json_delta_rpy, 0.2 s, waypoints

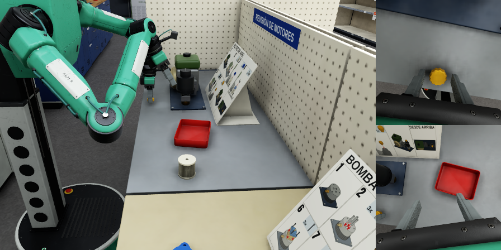R 533 -134 229, 43 12 -89, 24 -97 -1, 72. L 435 165 24, -1 1 -100, 0 -100 -1, 52. Base. Camera 526 -1236 614, 6 88 -47, 100 -7 1

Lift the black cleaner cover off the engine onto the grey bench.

{"right": {"position": {"x": 2.3, "y": 11.0, "z": 1.2}, "rotation": {"roll": 0.0, "pitch": 0.1, "yaw": 1.0}}, "left": {"position": {"x": 1.6, "y": 0.0, "z": 40.2}, "rotation": {"roll": 0.5, "pitch": -1.4, "yaw": -5.0}}}
